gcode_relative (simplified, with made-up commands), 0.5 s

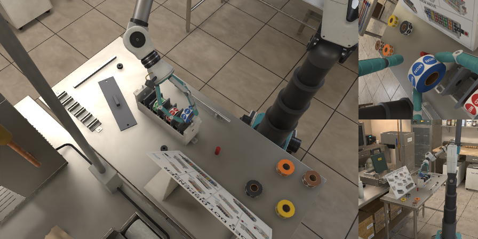R 419 -326 185, 16 75 -64, -13 -63 -77, 58, tips 0 -33 200, 32 17 200, -32 17 200. Base. Camera 855 -137 998, -43 -22 -88, -48 87 1

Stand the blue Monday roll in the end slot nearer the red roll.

G91 G1 X-0.6 Y0.5 Z-30.9 A0.0 B0.0 C0.0 S42.6
M100 (index) -3.1 0.1 -1.0
M100 (middle) 3.1 -0.9 0.0
